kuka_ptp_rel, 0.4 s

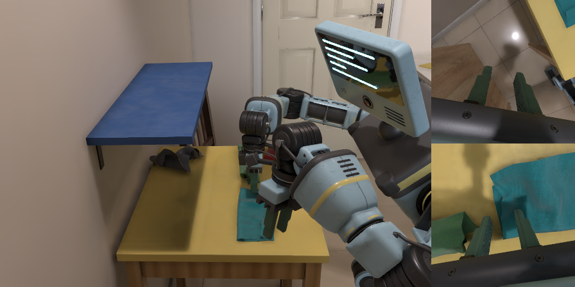R joints 138 28 -84 98 -83 98 72, 542 -102 27, 0 1 -100, 2 100 1, 34. L joints 150 56 -75 109 103 -110 11, 506 291 162, 18 1 -98, -69 -71 -13, 34. Torso joints 176. Base. Camera 563 1013 715, 7 -90 -44, -100 -6 -5

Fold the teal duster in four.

R: PTP_REL {A1 -0.60, A2 0.09, A3 -0.33, A4 0.29, A5 -0.59, A6 -0.55, A7 0.08}
